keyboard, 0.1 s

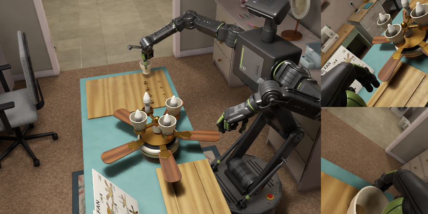R -136 1096 1808, 0 100 0, -6 0 100, 69, tips 15 4 125, 23 88 126, 7 89 125, -10 40 60, -21 40 55. L 241 852 905, 0 100 0, 99 0 -17, 48, tips 15 -15 124, 24 -78 125, 6 -79 126, -9 -40 66, -22 -39 60. Base. Camera 1220, -2 63 78, 100 4 0

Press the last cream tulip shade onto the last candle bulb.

R> r15 s19 q3 x15 ring 0 1 -2 little 0 0 -1
